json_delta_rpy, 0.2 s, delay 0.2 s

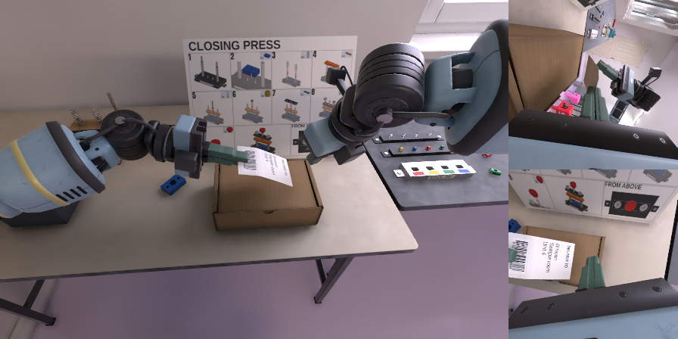R 563 -105 138, 38 19 -91, 45 -89 0, 0. L 544 36 149, -4 -98 -21, 2 -21 98, 0. Base. Camera 223 3 462, 68 2 -73, 3 -100 0

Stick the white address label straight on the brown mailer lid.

{"right": {"position": {"x": -2.4, "y": 22.7, "z": -16.3}, "rotation": {"roll": 0.0, "pitch": 0.0, "yaw": -0.3}}, "left": {"position": {"x": -1.2, "y": 2.8, "z": -21.5}, "rotation": {"roll": 3.2, "pitch": 0.2, "yaw": -0.1}}}
